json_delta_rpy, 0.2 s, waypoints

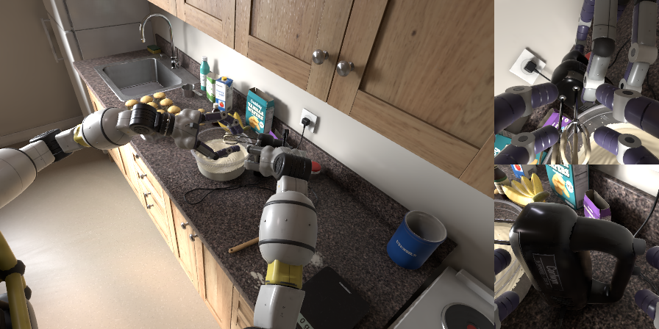R 1005 178 119, 44 69 -57, 81 -58 -8, 163, tips 29 -92 235, 29 97 235, -29 89 235, -29 -89 235. L 893 290 183, 85 -43 -32, -51 -49 -71, 44, tips 29 35 235, 29 -35 235, -29 -35 234, -29 35 234. Camera 348 -463 874, 48 58 -66, 80 -59 6

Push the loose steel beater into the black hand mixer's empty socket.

{"right": {"position": {"x": 0.0, "y": -0.2, "z": 0.0}, "grip": 0.76, "thumb": {"thumb_x": 0.0, "thumb_y": 2.1, "thumb_z": -0.3}, "index": {"index_x": 0.0, "index_y": -6.5, "index_z": 0.1}, "middle": {"middle_x": 0.0, "middle_y": 0.6, "middle_z": -0.1}, "ring": {"ring_x": 0.0, "ring_y": -0.6, "ring_z": -0.1}}, "left": {"position": {"x": 0.1, "y": -0.2, "z": 0.0}, "thumb": {"thumb_x": 0.0, "thumb_y": -0.2, "thumb_z": -0.3}, "index": {"index_x": 0.0, "index_y": -0.2, "index_z": 0.0}, "middle": {"middle_x": 0.0, "middle_y": -0.4, "middle_z": 0.1}, "ring": {"ring_x": 0.0, "ring_y": 0.4, "ring_z": -0.1}}}
